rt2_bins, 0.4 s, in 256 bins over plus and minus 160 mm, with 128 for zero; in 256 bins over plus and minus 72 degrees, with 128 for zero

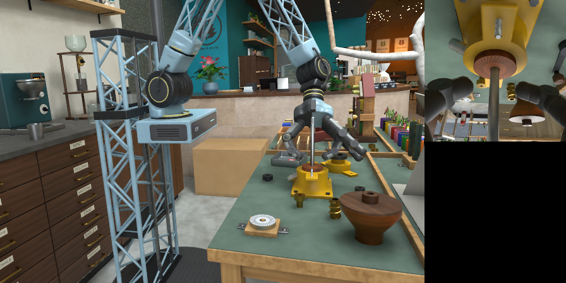R 569 -194 96, -2 -53 -85, 100 -4 0, 50, tips 0 -39 164, 30 123 157, 0 34 163, -30 124 157. Camera 544 -1109 349, -28 94 -21, 96 27 -6

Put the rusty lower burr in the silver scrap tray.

0 128 128 111 128 128 127 166 128 127 126 128 128 129 128 131 129 128 128 127
